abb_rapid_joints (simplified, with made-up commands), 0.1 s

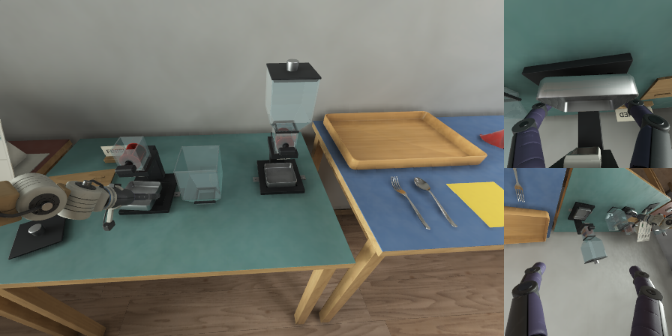R joints 67 120 -42 115 -36 47 24, 339 -439 441, 69 56 -46, -47 83 31, 126, tips 0 -74 146, 0 74 147. L joints 83 46 -112 83 -21 -24 21, 596 339 57, 69 -6 -72, 10 99 2, 105, tips 0 61 147, 0 -60 148. Torso joints 452. Base. Camera 108 -5 589, 75 -4 -66, -6 -100 0
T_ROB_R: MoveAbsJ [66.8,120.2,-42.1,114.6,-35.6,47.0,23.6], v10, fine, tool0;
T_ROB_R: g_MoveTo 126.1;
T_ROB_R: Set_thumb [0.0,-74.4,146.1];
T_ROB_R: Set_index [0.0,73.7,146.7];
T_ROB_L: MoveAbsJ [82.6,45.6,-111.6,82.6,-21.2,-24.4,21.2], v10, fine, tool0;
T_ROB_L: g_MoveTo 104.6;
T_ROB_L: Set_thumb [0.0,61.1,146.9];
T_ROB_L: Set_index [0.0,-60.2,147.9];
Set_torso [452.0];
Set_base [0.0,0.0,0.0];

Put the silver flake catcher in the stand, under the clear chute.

T_ROB_R: MoveAbsJ [67.0,120.3,-42.3,114.7,-35.5,47.1,23.6], v10, fine, tool0;
T_ROB_L: MoveAbsJ [81.9,38.2,-111.1,74.2,-24.1,-25.7,26.6], v400, fine, tool0;
T_ROB_L: g_MoveTo 89.6;
T_ROB_L: Set_thumb [0.0,48.5,148.2];
T_ROB_L: Set_index [0.0,-40.4,149.3];
Set_base [0.0,-0.3,0.0];
